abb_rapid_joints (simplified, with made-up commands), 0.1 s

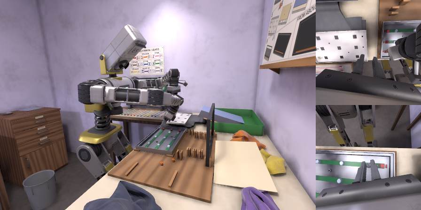R joints 84 -15 -102 65 -61 89 68, 287 132 55, -52 -8 -85, -15 99 0, 14. L joints 81 67 -64 123 97 -107 35, 349 271 194, -1 0 -100, -36 -93 0, 24. Torso joints 356. Base. Camera 550 -805 401, -28 94 -20, 96 28 -4
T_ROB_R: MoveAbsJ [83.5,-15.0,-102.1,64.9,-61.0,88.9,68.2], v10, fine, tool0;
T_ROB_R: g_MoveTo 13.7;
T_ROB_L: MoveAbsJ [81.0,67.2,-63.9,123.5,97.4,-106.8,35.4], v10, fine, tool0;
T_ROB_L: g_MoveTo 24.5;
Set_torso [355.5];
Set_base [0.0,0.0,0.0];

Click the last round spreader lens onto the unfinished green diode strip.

T_ROB_R: MoveAbsJ [81.9,-15.4,-103.3,63.5,-62.0,88.0,67.0], v80, fine, tool0;
T_ROB_R: g_MoveTo 0.2;
